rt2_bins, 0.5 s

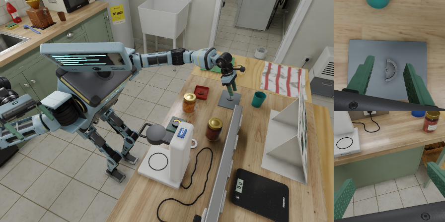R 182 -412 281, 84 -9 -53, -2 -99 13, 110. L 746 405 70, 48 -4 -88, -10 -100 -1, 46. Base. Camera 829 -572 847, -33 60 -73, 87 49 0

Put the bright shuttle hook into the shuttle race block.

0 128 128 128 128 128 128 0 122 127 104 128 128 126 218 128 128 128
